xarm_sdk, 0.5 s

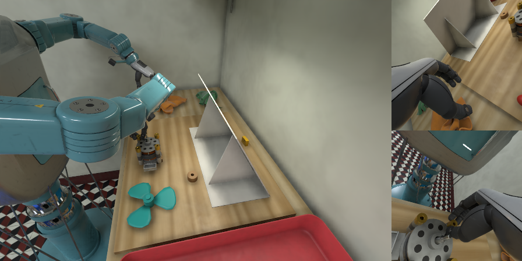R 386 35 115, 0 0 -100, -88 47 0, 11, tips 15 32 124, 24 58 126, 7 59 126. L 429 310 167, 0 0 -100, -92 39 0, 53, tips 15 -13 124, 24 -80 125, 6 -81 125. Base. Camera 482 -544 547, 16 79 -60, 98 -20 1
right.set_servo_cartesian([386.3, 34.7, 115.0, 179.9, -0.1, -118.2])
right.set_gripper_position(100)
right.move_thumb(15.1, 32.0, 124.3)
right.move_index(23.8, 58.0, 126.0)
right.move_middle(6.5, 58.5, 125.6)
left.set_servo_cartesian([429.2, 310.4, 166.8, -179.9, -0.2, -112.9])
left.set_gripper_position(469)
left.move_thumb(15.1, -12.7, 124.0)
left.move_index(24.2, -80.4, 125.1)
left.move_middle(6.3, -81.0, 125.0)
base.move(0.0, 0.0, 0.0)

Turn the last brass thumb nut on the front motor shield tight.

right.set_servo_cartesian([387.2, 34.2, 114.4, 180.0, -0.2, -148.8])
right.set_gripper_position(0)
right.move_thumb(15.9, 41.8, 121.5)
right.move_index(22.8, 53.1, 123.6)
right.move_middle(6.0, 52.5, 123.6)
left.set_servo_cartesian([429.5, 310.6, 166.7, -179.9, -0.2, -112.9])
left.set_gripper_position(468)
left.move_thumb(15.2, -12.5, 123.9)
left.move_index(24.2, -80.6, 125.1)
left.move_middle(6.3, -80.4, 125.0)
base.move(0.1, -0.1, 0.0)
